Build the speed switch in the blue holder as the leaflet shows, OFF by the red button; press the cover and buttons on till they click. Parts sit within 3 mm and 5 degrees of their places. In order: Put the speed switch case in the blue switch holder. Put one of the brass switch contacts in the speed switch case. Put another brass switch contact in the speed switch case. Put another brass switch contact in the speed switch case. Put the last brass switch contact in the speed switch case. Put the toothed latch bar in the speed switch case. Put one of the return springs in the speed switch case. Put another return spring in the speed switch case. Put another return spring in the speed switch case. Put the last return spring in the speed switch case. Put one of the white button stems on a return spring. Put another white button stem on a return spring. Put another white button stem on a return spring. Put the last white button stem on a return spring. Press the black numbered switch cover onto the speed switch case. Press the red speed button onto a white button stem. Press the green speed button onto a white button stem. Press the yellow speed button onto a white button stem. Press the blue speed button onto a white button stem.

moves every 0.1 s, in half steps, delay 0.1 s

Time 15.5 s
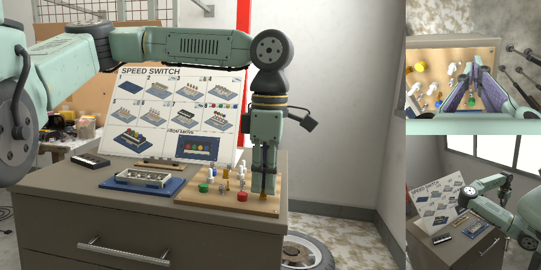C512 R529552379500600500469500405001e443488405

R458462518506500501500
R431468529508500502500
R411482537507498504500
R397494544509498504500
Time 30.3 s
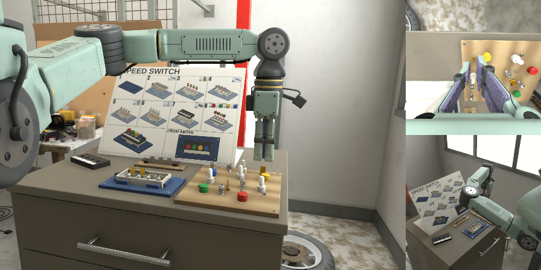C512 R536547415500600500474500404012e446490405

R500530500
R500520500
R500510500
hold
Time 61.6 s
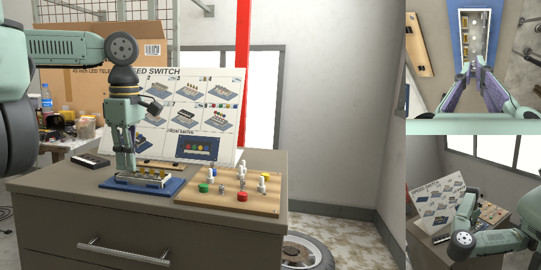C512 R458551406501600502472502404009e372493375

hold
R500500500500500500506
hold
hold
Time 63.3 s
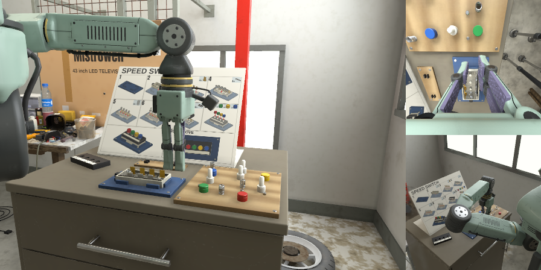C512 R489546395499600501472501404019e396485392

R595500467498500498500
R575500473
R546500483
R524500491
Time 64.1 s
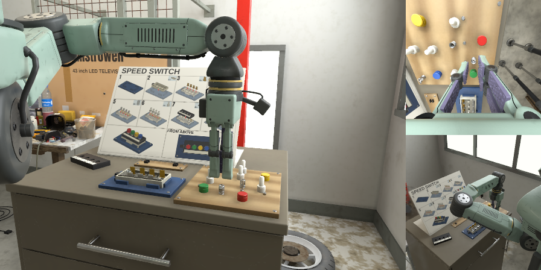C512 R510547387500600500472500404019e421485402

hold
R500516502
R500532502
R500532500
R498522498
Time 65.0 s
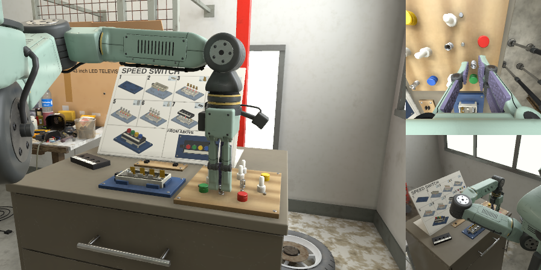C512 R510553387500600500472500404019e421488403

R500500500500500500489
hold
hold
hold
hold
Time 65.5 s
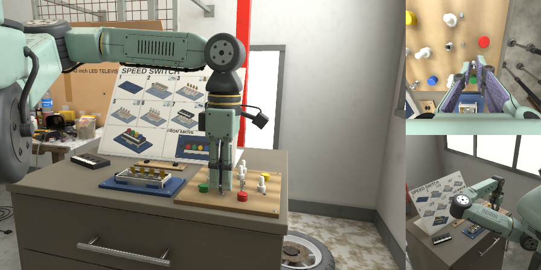C512 R510554387500600500472500404010e421488403

hold
R500500500500500500497
hold
hold
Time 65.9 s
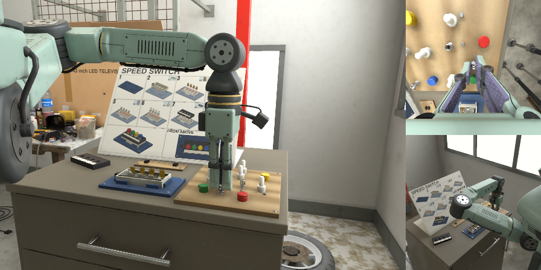C512 R510554387500600500472500404009e421488403

hold
hold
R498492500
R494480501
R478466508
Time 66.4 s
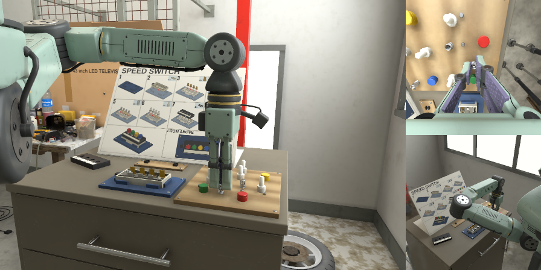C512 R510553387500600500472500404009e420488403

R458456518
R434466525
R412478533
R396490540
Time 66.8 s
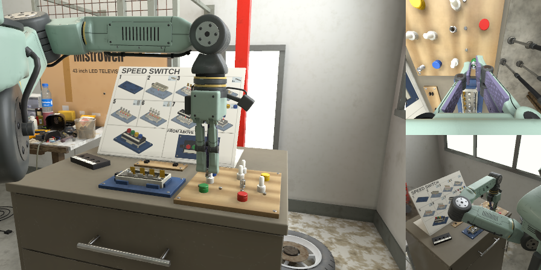C512 R501545391501600500472500404009e410486399

R389498540502500500500
R394502539
R400502537
R423510529
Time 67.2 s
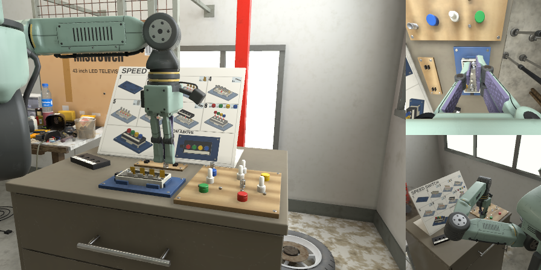C512 R477544399501600501472502404009e387490389

R440520522
R467522512
R487520505
hold
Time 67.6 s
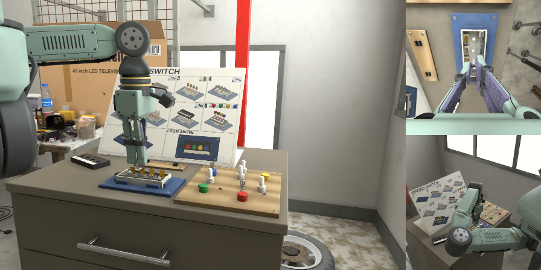C512 R464547404501600501472501404009e376495381

hold
R500500500
hold
hold
R500504498
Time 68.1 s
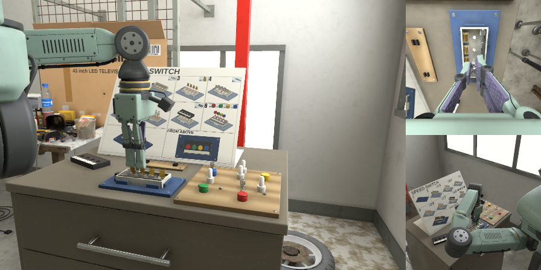C512 R464549405501600501472501404009e376496381

R500510498502500500500
R500512500
R500510500
R500508500
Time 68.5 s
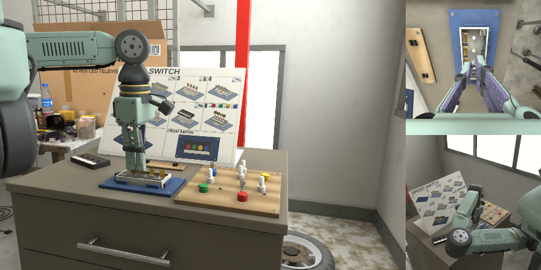C512 R464550404500600502472502404009e376496381

hold
hold
R500502502500500500505
hold
R500500500
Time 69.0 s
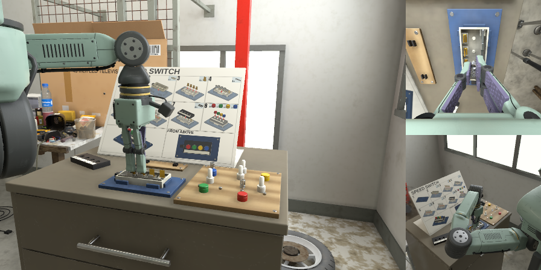C512 R464551404500600502472502404009e376497381

hold
R500500500
hold
hold
R502492500
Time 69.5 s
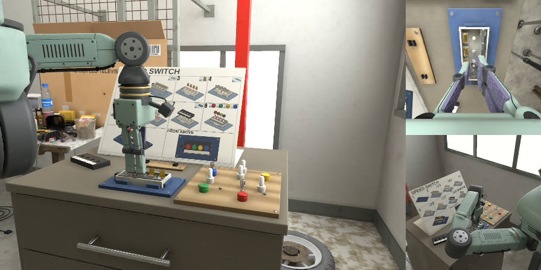C512 R464551405500600502472502404014e376497381

R506482499
R521472496
R540468494500500502505
R568474490
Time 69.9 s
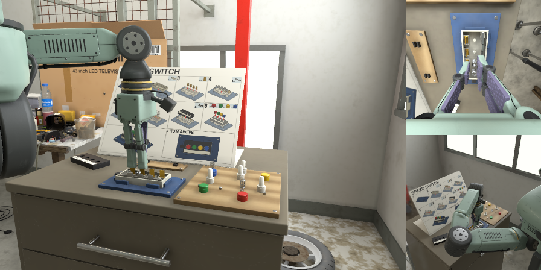C512 R466548404501600502472502404014e378495382

R586488487498500500500
R601498484
R608500484
R612500482
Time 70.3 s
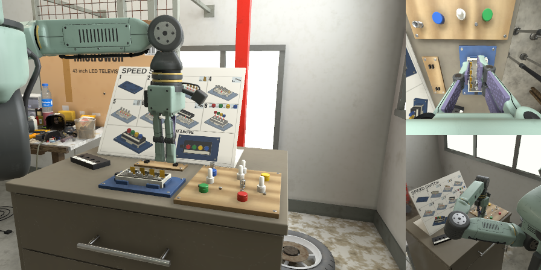C512 R484544401500600501472501404015e394489393

R614500483
R607500485
R601500486498500498500
R578506488
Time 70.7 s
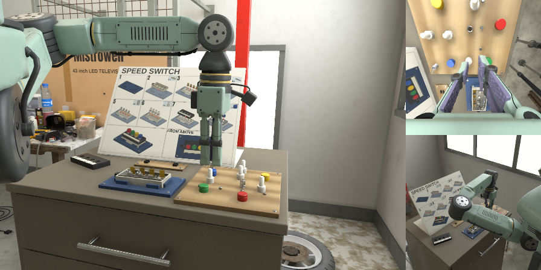C512 R508544398499600501472501404019e418486402

R557510491
R531512496
R513514499
R502510500
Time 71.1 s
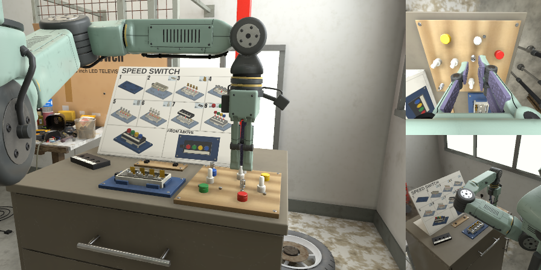C512 R521546395500600500472500404019e431486404

R500504500500500500500
R500500500
hold
R500502500
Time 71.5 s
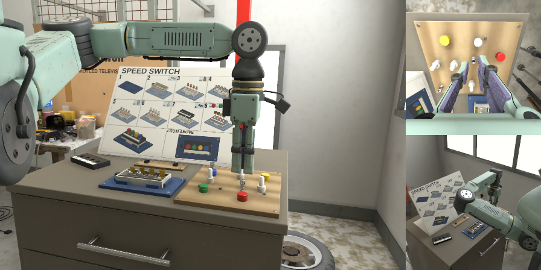C512 R522547395500600500473500404019e432487404

R500516500
R500528500
R500528500
R500522500
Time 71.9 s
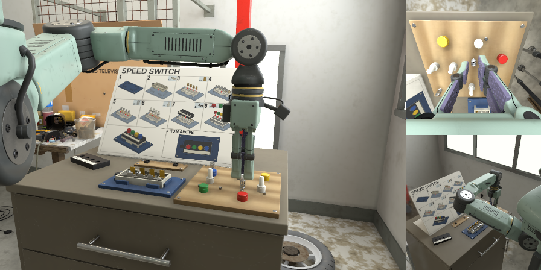C512 R522551395500600500473500404019e432488405

R500512500
hold
hold
R500500500500500500489
hold
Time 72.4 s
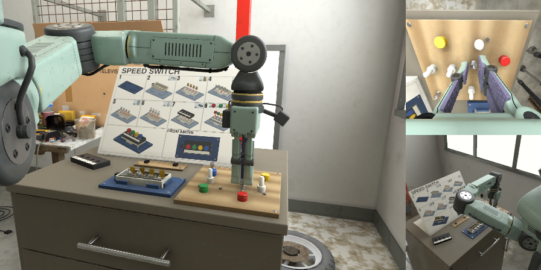C512 R522553395500600500473500404019e432489405

hold
hold
hold
hold
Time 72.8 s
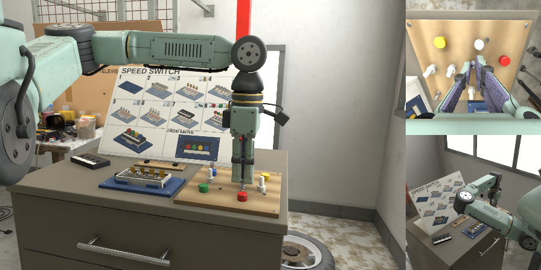C512 R522553395500600500472500404010e432489405

R500500500500500500497
hold
hold
hold
hold
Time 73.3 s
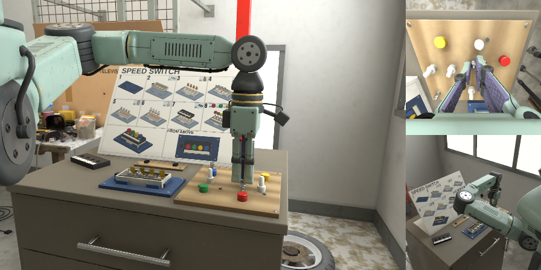C512 R522553395500600500472500404009e432489405

R498492500
R492480500
R473460505
R452448506
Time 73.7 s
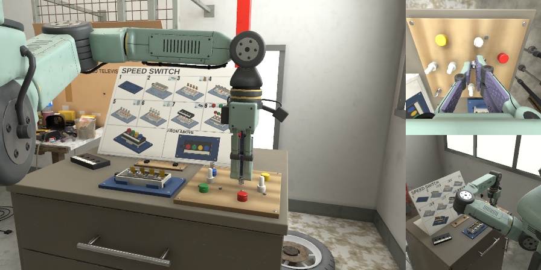C512 R520550396500600500472500404009e431488405

R422454510
R399468514500500500500
R387484515
R382496516502500500500
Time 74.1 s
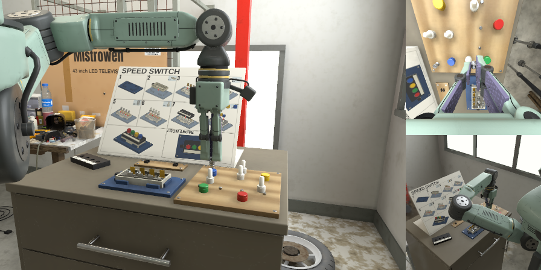C512 R502541398501600501472501404009e414485400

R382504516e387528454
R387510515e398532450
R410522512
R433532509
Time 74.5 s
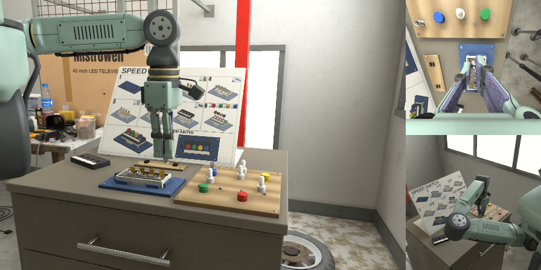C512 R477543402501600502473502404009e390490390

R462530506
R483522503
R494512501
hold
